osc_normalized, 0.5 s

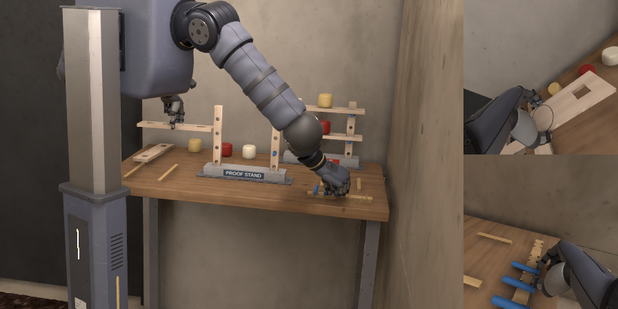R 527 -360 29, 44 16 -88, 36 -93 1, 9, tips 15 30 124, 15 65 125, 6 43 74, -10 41 66, -21 39 60. L 541 330 133, 0 0 -100, -91 -42 0, 52, tips 15 -14 124, 23 -81 125, 6 -81 125, -10 -43 56, -22 -42 51. Base. Camera -997 -1102 585, 77 58 -26, 61 -79 3

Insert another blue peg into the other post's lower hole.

[0.002, 0.006, -0.029, 0.018, -0.013, 0.000, 0.84, 0.000, 0.019, 0.006, 0.000, -0.015, 0.001, 0.000, 0.000, 0.000, 0.000, 0.000, 0.000, 0.000, 0.000, 0.000, 0.000, 0.000, 0.000, 0.000, 0.000, 0.000, 0.22, 0.000, 0.000, 0.000, 0.000, 0.000, 0.000, 0.000, 0.000, 0.000, 0.000, 0.000, 0.000, 0.000, 0.000, 0.000, 0.000, 0.000, 0.000]
